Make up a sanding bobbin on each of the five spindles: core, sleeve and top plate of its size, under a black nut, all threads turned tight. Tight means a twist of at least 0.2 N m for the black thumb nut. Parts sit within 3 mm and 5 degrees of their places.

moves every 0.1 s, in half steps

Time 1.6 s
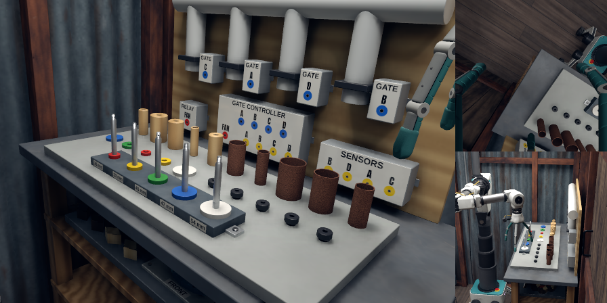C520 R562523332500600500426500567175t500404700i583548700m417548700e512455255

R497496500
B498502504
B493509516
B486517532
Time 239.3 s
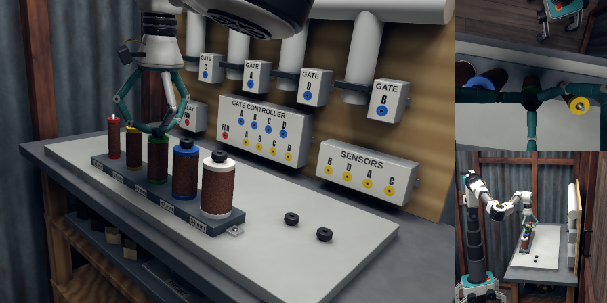C520 R470557417500600500465500594020t500485665i515508666m486509667e503488332

R497494500499640498500
R497494500497640500500
R499496498498638501500
R499496498500630500500t500516490i477488485m521485485
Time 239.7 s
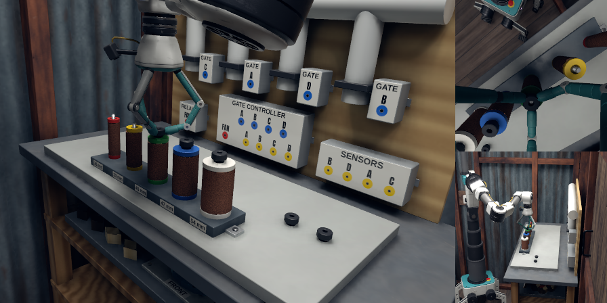C520 R470557417500600500543500590020t500485665i515508666m486509666e503490332

R500496497500620500500t500513492i481491488m517487488
R500496497500610500500t500515491i478489486m519486486
R502496496498600501500t500517489i476488484m522485484
R501494494500592500500t500519488i474488483m523484483
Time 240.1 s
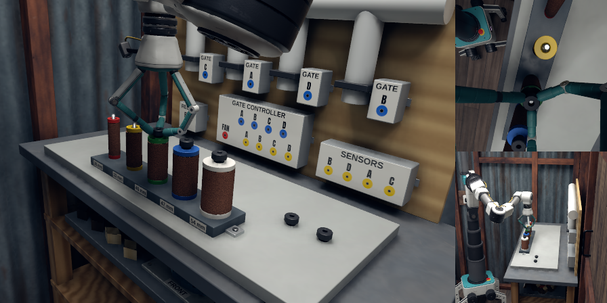C520 R470557417500600500589500546020t500485665i515507666m486509666e502492331

R501494494498586501500
R500494493500582500500
R500494493500580500500i473489482m522484483
R498494494500578500500
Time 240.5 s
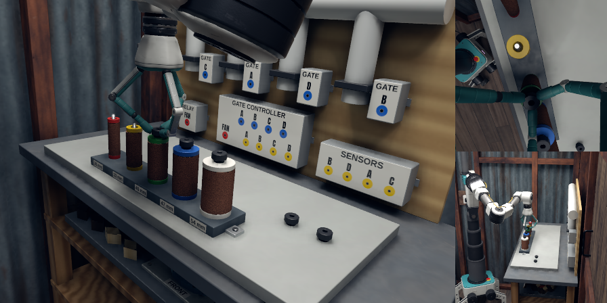C520 R470557417500600500600500500020t500484666i517506667m488510667e502493331

R498496494500576500500e497508492
R498494494500574503500i472492482m520482483
R496494495500572503500
R496494495500570503500i469494482m518480484
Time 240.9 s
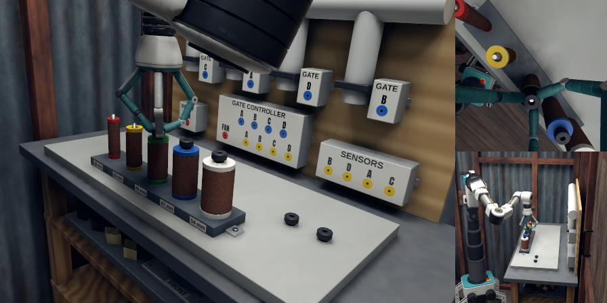C520 R470557417500600500591500459021t500484666i519504666m490512666e501495331

R496494495500566500500
R496496495500546500500i468495482m517479484
R499496496500526500500i467497482m515477484
hold
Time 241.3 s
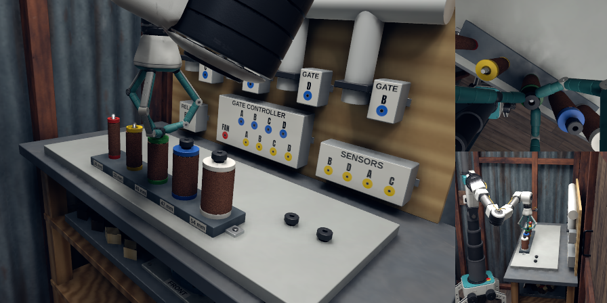C520 R470557417500600500576500435022t500484666i519503666m490514667e500497331

Rt500518489i467499481m515474483
hold
R497496492501502502500i467500481m515473482
hold
Ri467502481m515472482
R495494494t500510495i482498491m511487492
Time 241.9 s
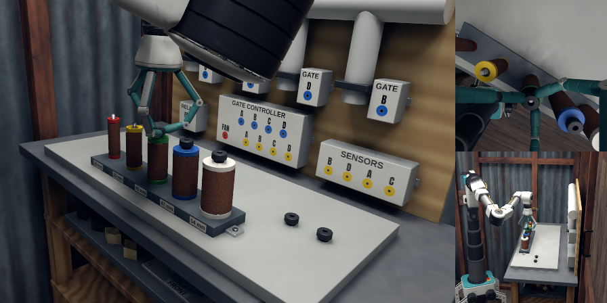C520 R470557417500600500575500434021t500484666i518502666m489513667e500497331

R495492494t500501500i500500501m501500500
R497486492501498502500t500499500i501500500m499500500
R497478492500490500500t500499500i501501500m498501500
R507468492500468500500t500499499i501502499m497501500
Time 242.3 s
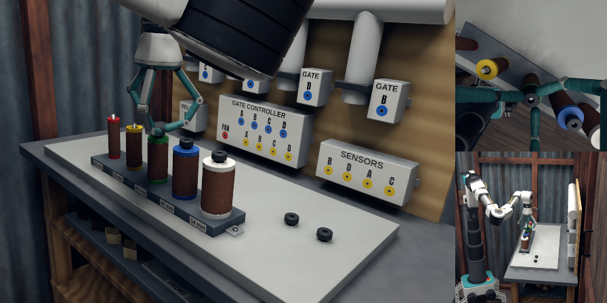C520 R470556416500600500576500435024t500482667i520502667m489514667e500496331

R522458489500438500500t500498499i502502499m497502500
R547456480500406500500t500494500i504506500m492502500
R574462468500378500500t500494501i503507500m492500500
R595478460500362500500i501507501m493498501
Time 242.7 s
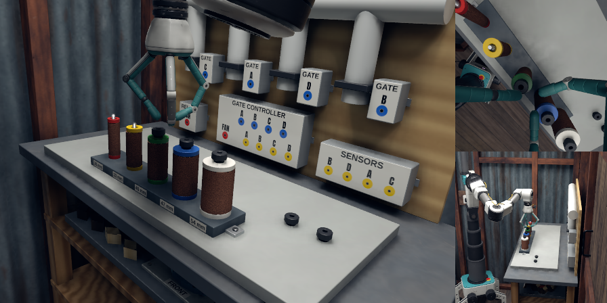C520 R477550414500600500597500474035t500477666i523508667m482515667e504485326

R607490456501356502500t500498501
R611502458500356500500i499502501
R609510459500358500500
R606520459500360500500i500501500
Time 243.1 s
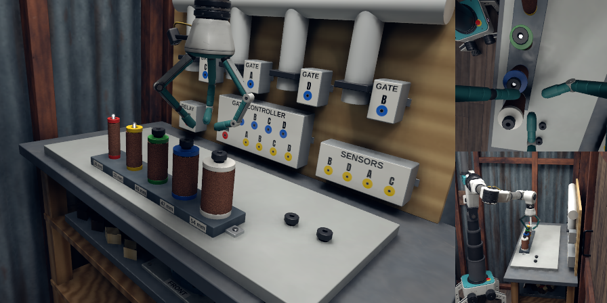C520 R495550406500600499585501553038t500475667i522512668m479513668e505453319

R610528457500360500500
R608534455502358499500
R607542456502356499500
R602550457502354499500
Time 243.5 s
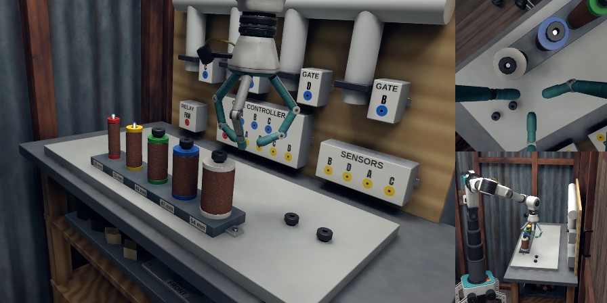C520 R513555399500600500520500598038t500475667i522513668m479513668e503442317

R596560462500352500500
R587570463499350498500
R569574469500350497500
R551574475500352497500
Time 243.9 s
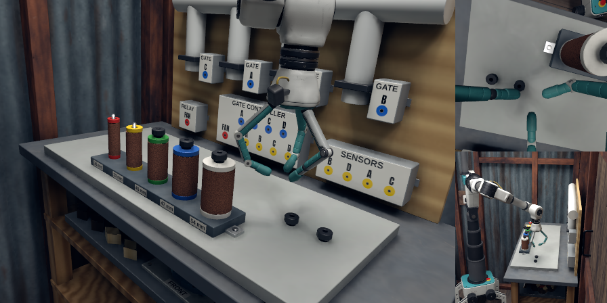C520 R527565394499600500449500586038t500475667i523513668m479513668e504447318

R531562485500372497500
R516548491500400497500
R505530496500436497500
R499516498502466499500
